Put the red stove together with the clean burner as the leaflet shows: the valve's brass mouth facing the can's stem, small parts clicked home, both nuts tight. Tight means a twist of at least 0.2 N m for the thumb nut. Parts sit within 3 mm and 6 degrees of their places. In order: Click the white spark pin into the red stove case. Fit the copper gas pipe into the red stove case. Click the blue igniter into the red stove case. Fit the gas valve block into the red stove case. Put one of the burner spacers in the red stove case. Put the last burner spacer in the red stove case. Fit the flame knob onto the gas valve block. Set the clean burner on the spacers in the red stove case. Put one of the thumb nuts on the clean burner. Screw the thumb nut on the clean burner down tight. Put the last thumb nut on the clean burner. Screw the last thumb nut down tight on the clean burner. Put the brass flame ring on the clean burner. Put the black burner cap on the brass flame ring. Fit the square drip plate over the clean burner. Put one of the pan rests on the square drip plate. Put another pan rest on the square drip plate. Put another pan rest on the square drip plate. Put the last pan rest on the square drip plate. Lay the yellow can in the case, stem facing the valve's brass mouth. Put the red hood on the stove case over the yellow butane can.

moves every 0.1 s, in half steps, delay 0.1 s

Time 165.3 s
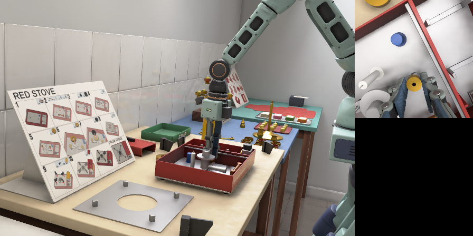C511 R539588560499600500567500574026e593449547

R506502494497616497500
R504502492497618497500
R504502492499616496500
R504502492499616496500e493516447
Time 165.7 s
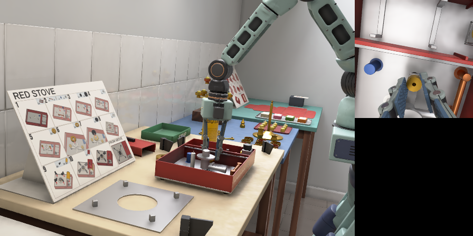C511 R540588560500600499599500483026e591451536

R504502492499618498500
R502504493499616498500
R502504493499610496500
R500504494499596496500
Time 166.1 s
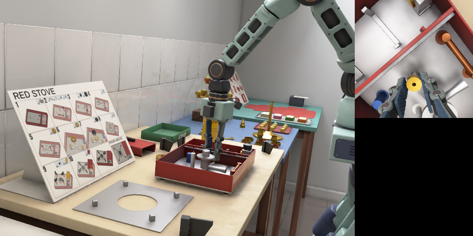C511 R540588560499600500558500419026e591454528

R500504494497568499500
R501504496498532501500
hold
hold
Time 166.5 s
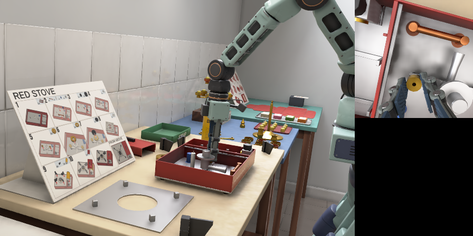C511 R540588560500600500511500401026e590457522

R501500496497498499510
R501496496497490499509
R499490498499452498500
R500486500500410500500
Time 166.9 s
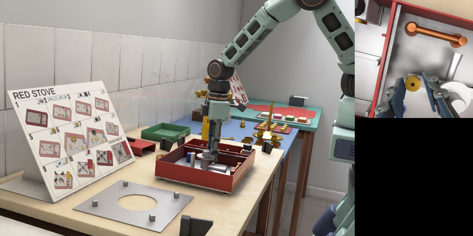C511 R540588559500600499518499402035e591455524

R500490500501390502500
R501494502499386503500
R500496500498388501500
R500498500500388500500
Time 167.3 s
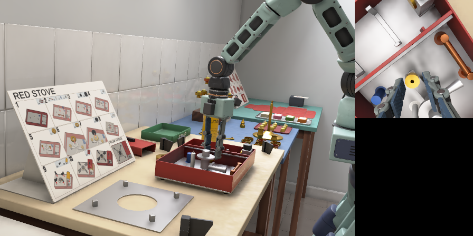C511 R540586560501600499584499445035e593451533

R500500500501388502500
R500500500501388502500
R498500501499388503500
R500500500498388501500
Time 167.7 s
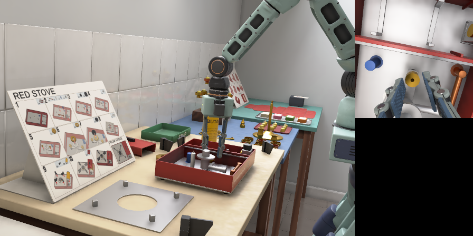C511 R540586559500600500596500527035e594449542

R500500500500388500500
R498498501501390502500
R500498500501388502500
R500500500500388500500
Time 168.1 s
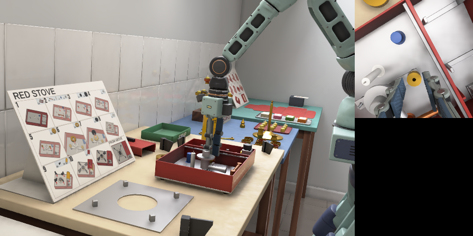C511 R540586559500600500542500591035e595448550

R500500500500388500500
R500500500500390500500
R500500500500388500500
R500500500498388501500
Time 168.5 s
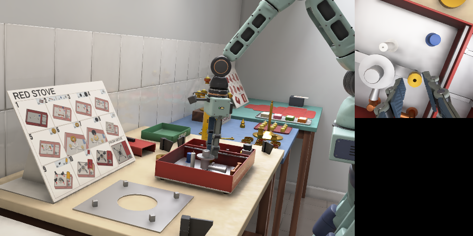C511 R540585559501600500460501592035e595448558

R501500502498388501500
R501502502501390502500e504504530
R500506500501388502500
R500508500500388500500
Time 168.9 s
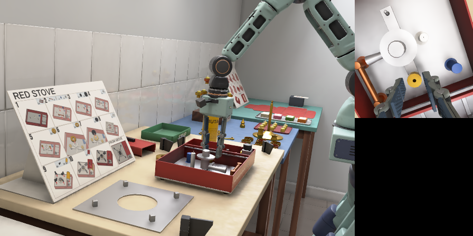C511 R540586559501600500405501531035e596449566

R500512500500386500500
R500516500499396503500
R500510500499434503500
hold
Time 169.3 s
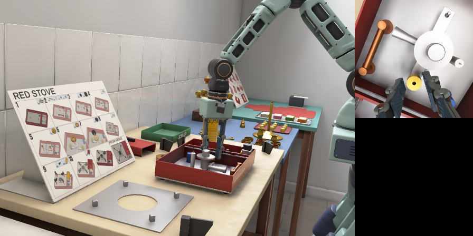C511 R540589559500600499411500454035e595452573

R499500498500498500500
hold
R500500500500500500479
hold
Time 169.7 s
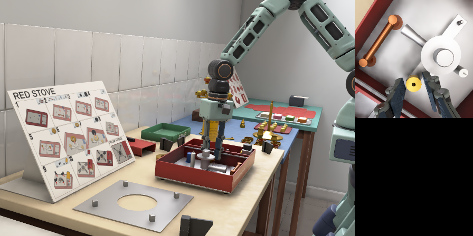C511 R540589559500600499413500451035e595452573

hold
hold
hold
hold
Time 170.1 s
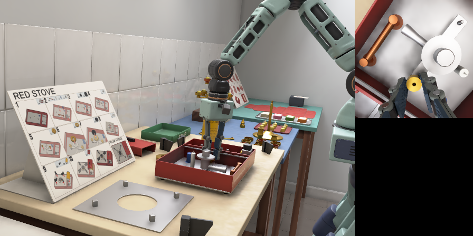C511 R540589559500600499413500450025e595452573

R500500500500508500500
R500500500500550500500
R500500500499594498500
R500500500499614498500
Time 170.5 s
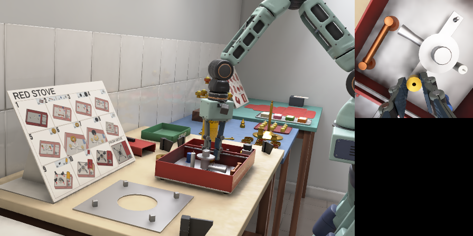C511 R540589559500600499403500474025e595451570

R502500499501616497500
R502500499501618497500
R502500499499618498500
R504500499499618496500
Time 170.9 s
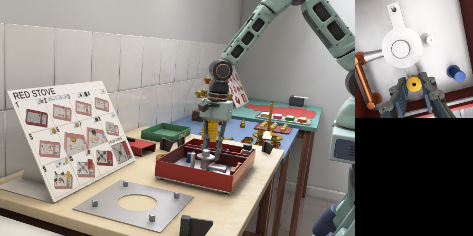C511 R539589559500600499419500558024e594449561

R504500499499618496500
R504502499499616496500e493500454
R506502498499616496500
R505502496499618496500
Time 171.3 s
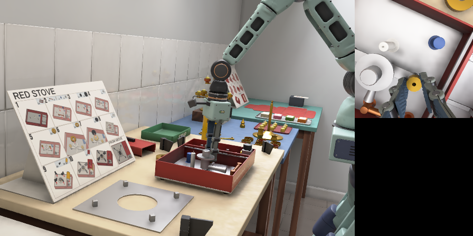C511 R539589560499600500494500600024e593449551

R505502496497618497500
R505502496497618497500
R504502494497618497500
R504502494499618496500
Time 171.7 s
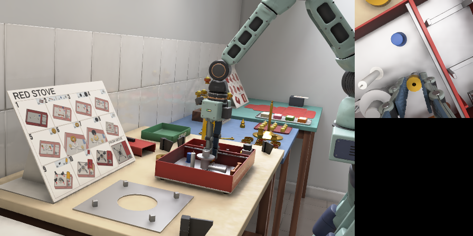C511 R539589560500600500574500567024e592450543

R504502494499618496500
R504502492499616496500
R504502492499618496500
R504504492499616496500
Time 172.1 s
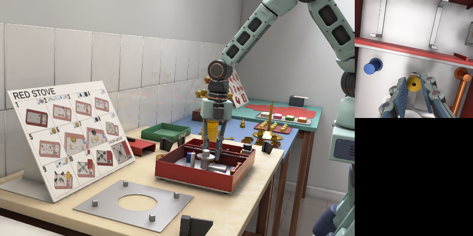C511 R539589560500600500599500484024e591452534

R504504492499616496500
R502504493499616496500
R502504493499612496500
R502504493499594496500e493522458
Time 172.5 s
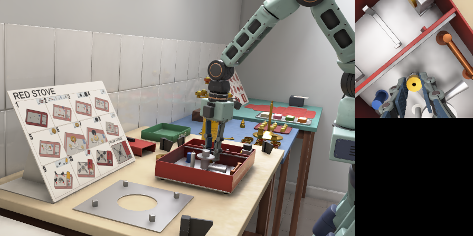C511 R540588560500600500551500414024e590456525

R500504494499568498500
R501504496497536499500
hold
hold
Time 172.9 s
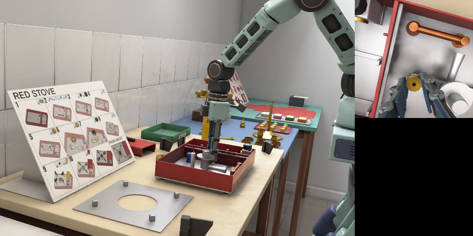C511 R540588560500600500510500401024e590458521

R501500496499498498510
R501498496499490498500
R501490496498452501500
R502486499498412501500
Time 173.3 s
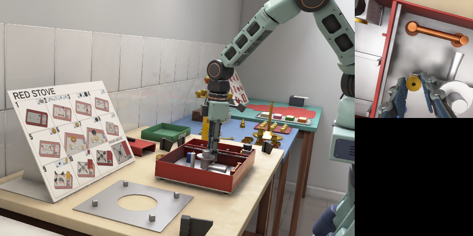C511 R540588559501600500517500402034e591456522

R501488502500392500500
R500494500500388500500
R500498500500390500500
R498498501498390501500
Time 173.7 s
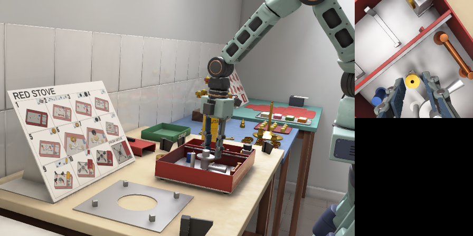C511 R540586559501600500583499444034e592452531

R500500500498390501500
R500500500499390503500
R502500499501390502500
R500498500501388502500
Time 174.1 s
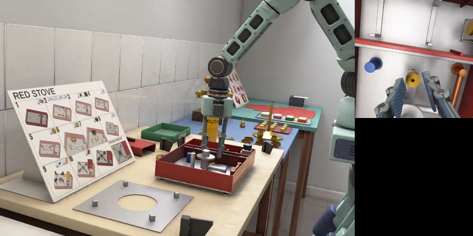C511 R540586560501600499599499513034e593450538

R500500500500390500500
R498500501500392500500
R498500501500390500500
R500498500498392501500e504498530
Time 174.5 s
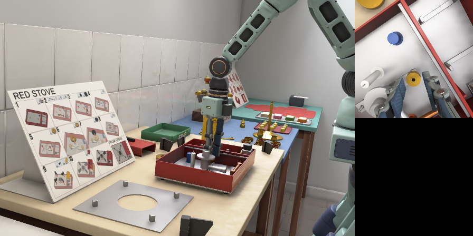C511 R540586559501600500547500588034e594448548

R500500500498392501500
R500500500501390502500
R500500500501390502500
R502500499500392500500
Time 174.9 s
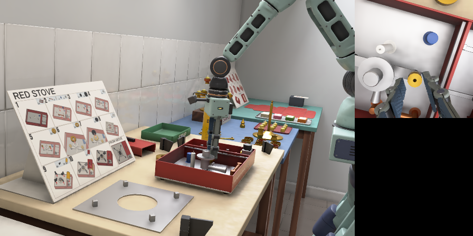C511 R540586559500600500467500594034e595448555

R500500500500392500500
R500500500500392500500
R500500500500390500500
R500500500500390500500
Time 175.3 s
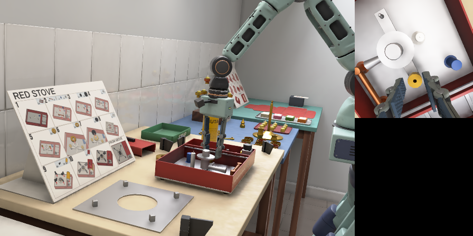C511 R540586559501600500408501539034e596448563

R500500500499392503500
R500500500499390503500
R501504502500390500500
R500510500500390500500
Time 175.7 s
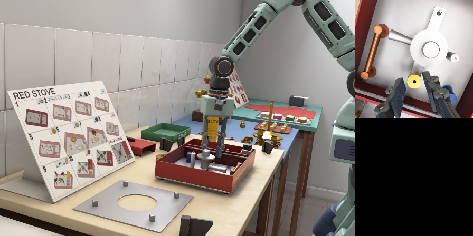C511 R540586559500600499409500458034e596450572

R498514501500390500500
R500514500500398500500
R500510500501436502500
R500504500499478503500
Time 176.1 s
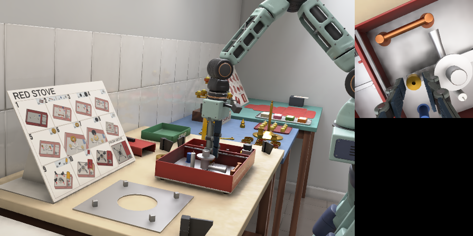C511 R540588559501600500458500409034e595454578

hold
hold
R500500500500502500480
hold
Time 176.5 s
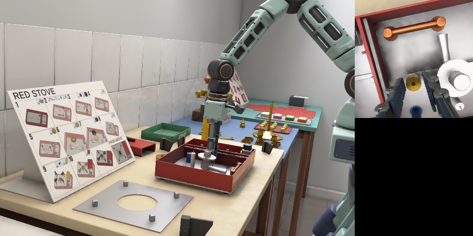C511 R540589559500600499468499405034e596454580

hold
R500500500
hold
hold
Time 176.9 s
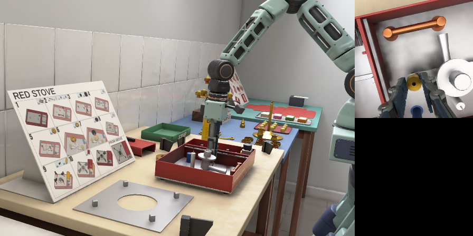C511 R540589559500600499467499406026e596454579

R500500500500508500500
R502500499499548498500
R502500499499592498500
R502500499499614498500
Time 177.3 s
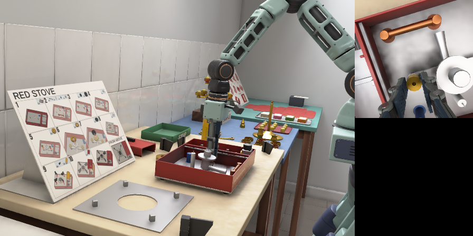C511 R540589559501600499445500417026e595453576

R502500499499616498500
R502500499499616498500e494488449
R502502499501618497500
R502502499501618497500
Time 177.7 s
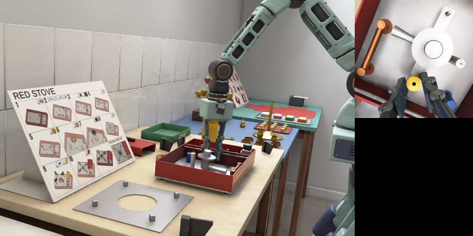C511 R540589559500600499400500490026e594450566

R502502499501618497500
R504502499499618496500
R504502499499616496500
R504502499499618496500
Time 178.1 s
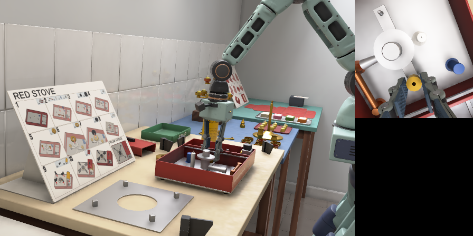C511 R539589560500600499422500563026e594449559

R504502499499616496500
R504502499499618496500
R506502498499618496500
R505502496499616496500
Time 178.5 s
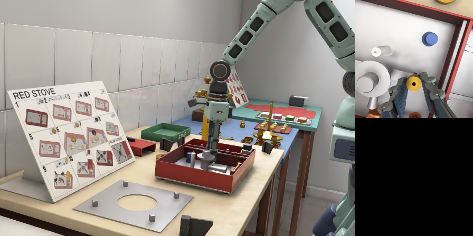C511 R539589560500600500511500599026e592449549

R505502496499618496500
R505502496499618498500
R505502496499618498500
R505502496499618498500
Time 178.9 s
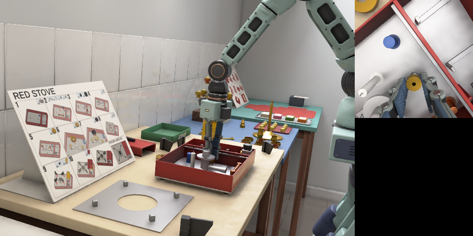C511 R539589560500600500578500563026e592450542

R505504496499618496500
R505504496499618496500e492518450
R504504494499618496500
R504504494499618496500
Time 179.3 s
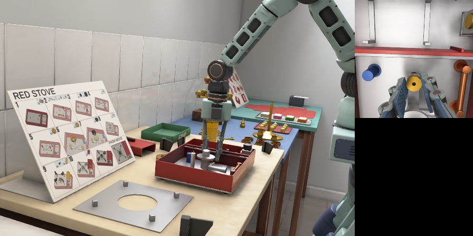C511 R539589560500600499598500479026e591453533

R504504494499618496500
R503504495499618496500
R503504497499608496500
R503504497499574496500
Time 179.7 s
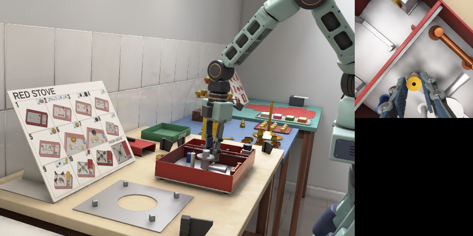C511 R540589560499600499536500407026e590457522

R503504497499534498500
R503504497499510498500
hold
hold
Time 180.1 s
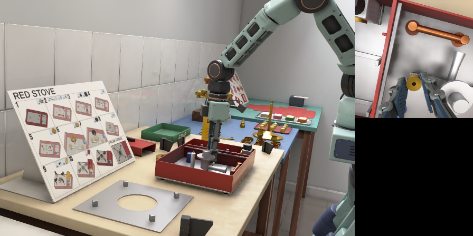C511 R540589560500600500511500401026e590458520

R503502497499498498510
R503498497501490497508
R503492497501452497500
R500486500500408500500
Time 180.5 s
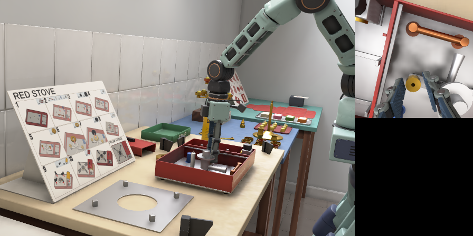C511 R540588559501600500526500403034e590457521

R501488502498388501500
R501492502498384501500
R500496500500386500500
R498498501500386500500e504488532
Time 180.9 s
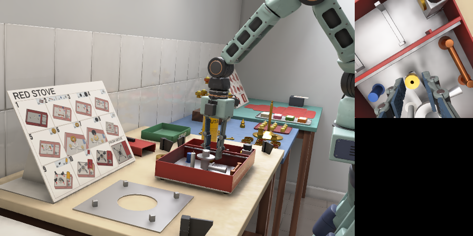C511 R540586560501600500589499455034e592452530

R500500500500384500500
R500500500498386501500
R500498500498388501500
R500498500500386500500
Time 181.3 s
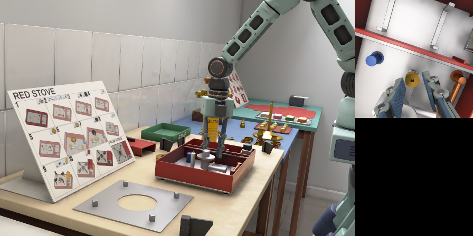C511 R540586560501600500592499540034e593450538

R500500500500386500500
R500500500498386501500
R501500502498386501500
R501498502500388500500
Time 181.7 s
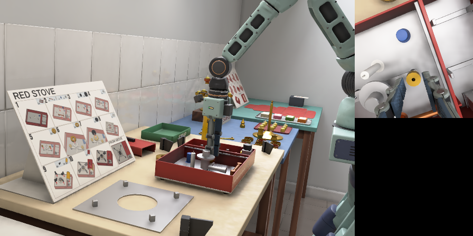C511 R540586560501600500530500596034e594448547

R500498500500384500500
R500500500498386501500
R500500500498388501500
R500500500500388500500
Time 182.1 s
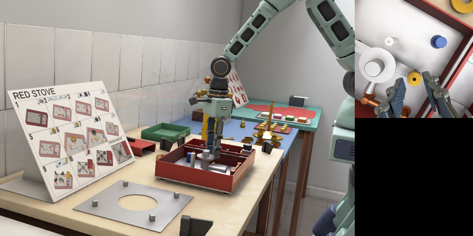C511 R540586560501600500446501584034e595448556

R500500500500388500500
R500502500498386501500
R501504502498386501500
R501508502500386500500e498508532
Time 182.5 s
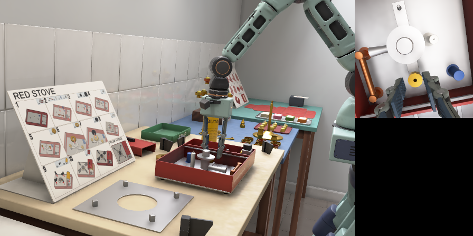C511 R540586560501600500401501513034e596449564

R500512500501388502500
R499514498498396501500
R500510500498436501500
R500504500500478500500
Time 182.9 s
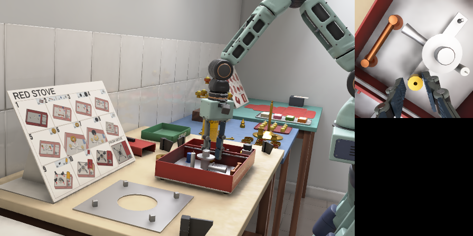C511 R540589560501600499416501445034e595451571

hold
R500500500
R501500502500500500480
R498500501
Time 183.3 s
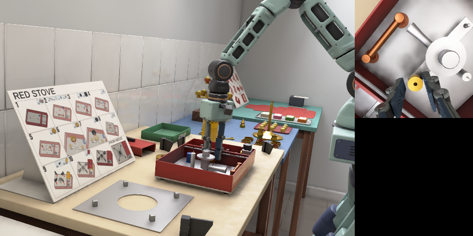C511 R540589560501600500417501444034e595451571

R497500497500508500500
R497500499500550500500
R500500500500594500500
R502500499500614500500
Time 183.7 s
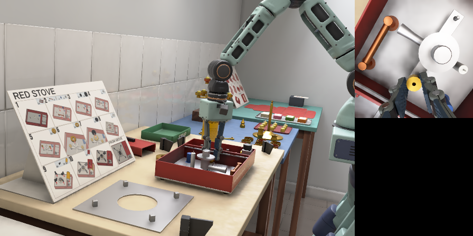C511 R540589559501600500403501477024e594451567

R502500499500618500500
R503500501501620497500
R503500501501616497500
R504500501501618497500
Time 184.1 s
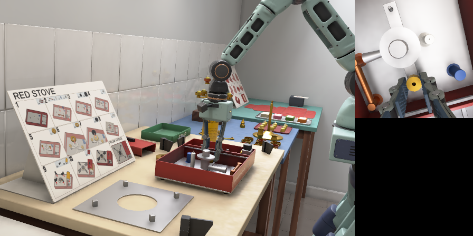C511 R539589559500600500421500561024e593450559

R504500499499618498500
R504502499499618498500e495502451
R506502498499618498500
R506502498499616496500
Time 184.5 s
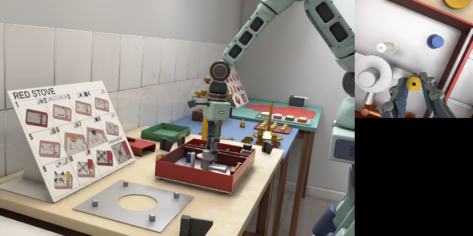C511 R539589560500600500498500600024e593450549

R506502498499618496500
R506502498499618496500
R505502496499614498500
R505502496499592498500
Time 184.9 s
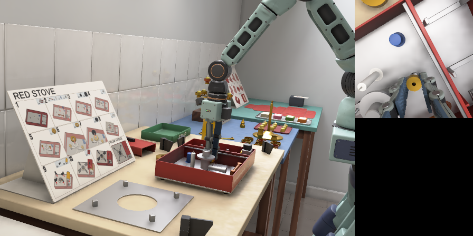C511 R539589560500600500576500565024e592451541

R505502496499568498500
R505502496499556498500
R505502496499554498500
R505502496499554498500
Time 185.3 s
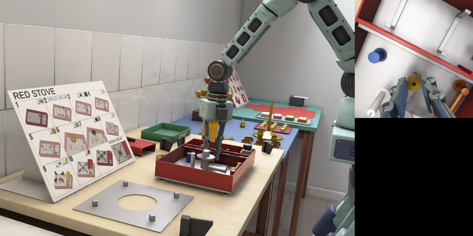C511 R539589560500600500597500523024e591452536

R504502494499554498500
R504502494499554498500
R504502494499554498500
R503502495497554499500
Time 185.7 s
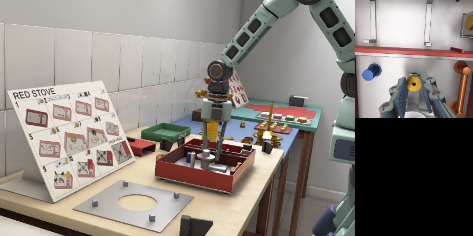C511 R539589560500600501598500482024e591453532

R503502495497554499500
R503502495499554498500
R503502495499552498500
R503502495499540498500e495510478
